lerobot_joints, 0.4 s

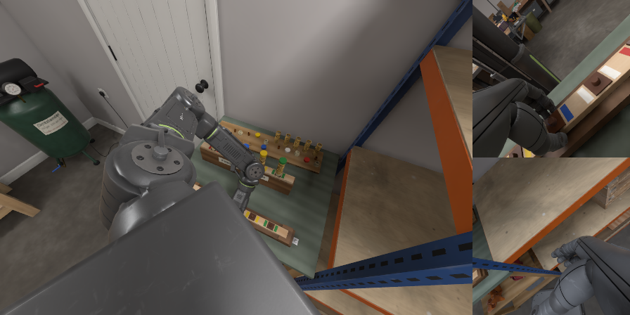R joints 111 126 -132 125 -76 57 -140, 264 -330 230, -14 87 -48, 76 -21 -62, 81, tips 13 -10 103, 18 89 104, 3 90 105, -11 90 102, -24 88 86. L joints 57 60 -110 101 99 -64 -125, 253 278 30, -1 0 -100, 93 38 -1, 26, tips 12 -19 104, 18 -58 105, 3 -58 105, -10 -57 103, -23 -53 92. Torso joints 916. Base. Head 53 53. Camera 96 59 719, 36 49 -80, 80 -60 0
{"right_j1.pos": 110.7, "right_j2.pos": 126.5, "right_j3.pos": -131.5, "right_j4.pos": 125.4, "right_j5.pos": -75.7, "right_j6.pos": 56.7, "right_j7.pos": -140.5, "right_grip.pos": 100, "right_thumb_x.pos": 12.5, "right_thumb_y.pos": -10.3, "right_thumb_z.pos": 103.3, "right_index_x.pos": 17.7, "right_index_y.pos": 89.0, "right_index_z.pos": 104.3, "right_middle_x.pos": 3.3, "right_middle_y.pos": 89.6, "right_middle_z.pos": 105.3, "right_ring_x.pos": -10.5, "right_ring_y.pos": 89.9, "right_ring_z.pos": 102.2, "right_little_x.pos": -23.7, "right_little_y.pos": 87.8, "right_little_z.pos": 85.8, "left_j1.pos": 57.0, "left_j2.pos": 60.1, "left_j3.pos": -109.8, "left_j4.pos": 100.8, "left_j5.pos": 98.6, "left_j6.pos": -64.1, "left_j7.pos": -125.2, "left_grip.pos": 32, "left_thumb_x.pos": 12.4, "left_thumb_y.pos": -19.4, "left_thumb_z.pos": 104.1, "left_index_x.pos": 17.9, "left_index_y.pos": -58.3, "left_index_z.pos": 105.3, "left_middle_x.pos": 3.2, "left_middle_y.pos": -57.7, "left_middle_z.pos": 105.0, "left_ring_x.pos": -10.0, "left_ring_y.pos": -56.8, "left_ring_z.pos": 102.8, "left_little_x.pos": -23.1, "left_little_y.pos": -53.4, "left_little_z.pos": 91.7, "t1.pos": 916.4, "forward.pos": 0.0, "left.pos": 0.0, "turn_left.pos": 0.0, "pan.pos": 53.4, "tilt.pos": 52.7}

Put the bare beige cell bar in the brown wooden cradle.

{"right_j1.pos": 110.7, "right_j2.pos": 126.5, "right_j3.pos": -131.5, "right_j4.pos": 125.4, "right_j5.pos": -75.7, "right_j6.pos": 56.7, "right_j7.pos": -140.5, "right_grip.pos": 100, "right_thumb_x.pos": 12.5, "right_thumb_y.pos": -10.3, "right_thumb_z.pos": 103.3, "right_index_x.pos": 17.8, "right_index_y.pos": 89.0, "right_index_z.pos": 104.3, "right_middle_x.pos": 3.3, "right_middle_y.pos": 89.6, "right_middle_z.pos": 105.3, "right_ring_x.pos": -10.6, "right_ring_y.pos": 89.9, "right_ring_z.pos": 102.2, "right_little_x.pos": -23.7, "right_little_y.pos": 87.8, "right_little_z.pos": 85.8, "left_j1.pos": 56.9, "left_j2.pos": 60.1, "left_j3.pos": -109.8, "left_j4.pos": 100.8, "left_j5.pos": 98.6, "left_j6.pos": -64.1, "left_j7.pos": -125.2, "left_grip.pos": 43, "left_thumb_x.pos": 12.5, "left_thumb_y.pos": -13.8, "left_thumb_z.pos": 104.2, "left_index_x.pos": 17.9, "left_index_y.pos": -64.2, "left_index_z.pos": 105.3, "left_middle_x.pos": 3.1, "left_middle_y.pos": -63.5, "left_middle_z.pos": 105.1, "left_ring_x.pos": -10.0, "left_ring_y.pos": -63.9, "left_ring_z.pos": 102.3, "left_little_x.pos": -23.1, "left_little_y.pos": -62.1, "left_little_z.pos": 91.7, "t1.pos": 916.4, "forward.pos": 0.0, "left.pos": 0.2, "turn_left.pos": 0.0, "pan.pos": 53.4, "tilt.pos": 52.7}
